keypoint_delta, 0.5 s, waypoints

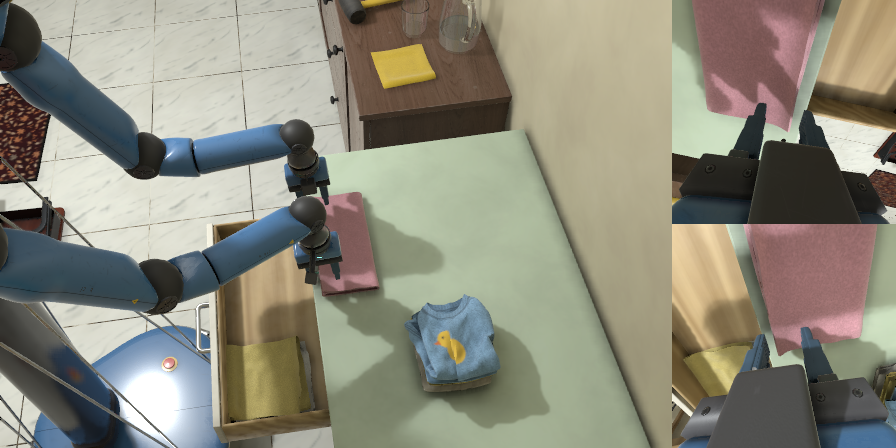R -86 1325 821, 9 100 1, 99 -9 13, 42. L -113 1324 1027, 10 100 1, -99 10 -13, 43. Base. Camera 2172, -4 81 58, 100 5 0

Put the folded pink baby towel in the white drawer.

R503526500501500501501500501 L503527501 B500500500
